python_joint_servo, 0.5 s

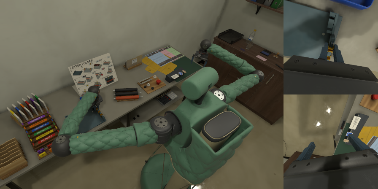R joints 105 95 -87 127 -80 105 -90, 489 -550 1109, 0 0 -100, 83 56 0, 110. L joints 81 71 -92 116 -97 82 51, 657 417 864, 0 0 -100, 11 -99 1, 18. Torso joints 631. Base. Camera -277 705 2052, 53 -44 -72, -55 -83 9
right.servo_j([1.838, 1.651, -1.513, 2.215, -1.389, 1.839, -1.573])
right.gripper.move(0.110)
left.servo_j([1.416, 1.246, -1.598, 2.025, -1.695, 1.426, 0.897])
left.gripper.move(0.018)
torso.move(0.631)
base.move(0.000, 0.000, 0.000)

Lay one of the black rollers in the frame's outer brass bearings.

left.servo_j([1.427, 1.248, -1.587, 2.030, -1.682, 1.445, 0.897])
left.gripper.move(0.029)
